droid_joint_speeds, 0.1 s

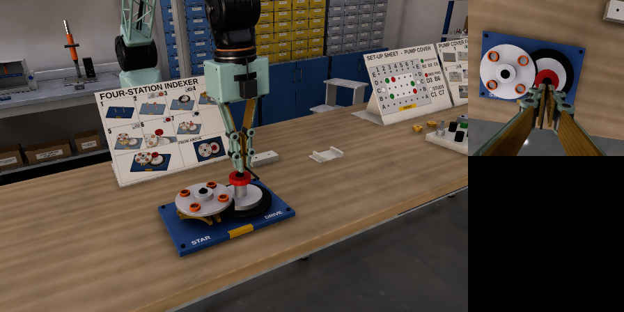R joints -7 40 98 0 42 3, 823 96 144, 0 1 -100, -5 100 1, 4. Torso joints 100. Camera 1469 -189 494, -84 34 -43, 41 91 -6

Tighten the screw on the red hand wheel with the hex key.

[0.01, -0.01, 0.01, 0.01, -0.02, 0.73, 1.00, 0.000]
